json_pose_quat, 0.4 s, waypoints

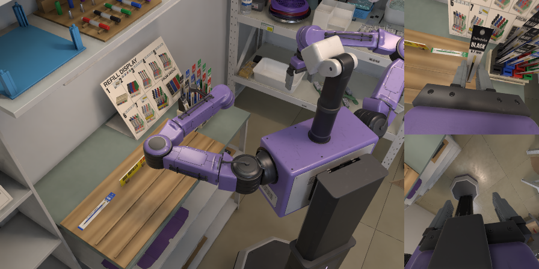R 383 -182 297, 0 0 -100, 0 -100 0, 94. L 530 231 184, 59 38 -71, 54 -84 0, 24. Base. Camera -520 662 1265, 62 -28 -73, -43 -90 -1
{"right": {"position": [0.383, -0.182, 0.297], "rotation": [0.000, -1.000, -0.001, -0.001], "gripper": 0.094}, "left": {"position": [0.530, 0.231, 0.184], "rotation": [0.106, -0.886, -0.263, -0.367], "gripper": 0.024}, "base": [0.000, 0.000, 0.000]}

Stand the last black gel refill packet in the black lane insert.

{"right": {"rotation": [0.001, -1.000, -0.001, 0.000]}, "left": {"position": [0.597, 0.154, 0.193], "rotation": [0.135, -0.833, -0.229, -0.486], "gripper": 0.015}}
